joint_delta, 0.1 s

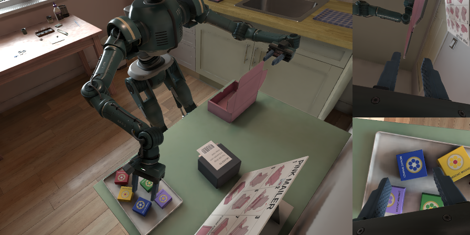R joints 69 57 -71 65 52 -82 78, 553 -560 71, 14 -44 -89, -94 -34 2, 63. L joints 54 38 -35 61 139 -84 103, 559 184 232, -1 -100 -1, 100 -1 -6, 32. Torso joints 358. Base. Camera 915 -695 783, -53 46 -71, 70 71 -7

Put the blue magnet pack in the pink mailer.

R480485502447501544479500 L479497506547494539498500 B500500500
